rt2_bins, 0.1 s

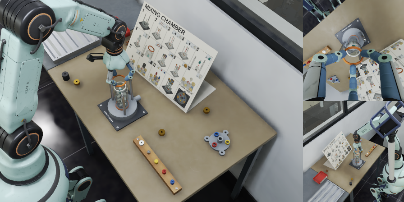R 374 104 209, 0 0 -100, 88 47 0, 42, tips 0 -28 145, 25 14 146, -27 14 145. Base. Camera -9 -684 1235, 33 49 -81, 82 -57 -1

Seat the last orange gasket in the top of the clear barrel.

0 128 129 121 128 128 128 207 128 128 128 128 128 128 128 128 128 128 128 128
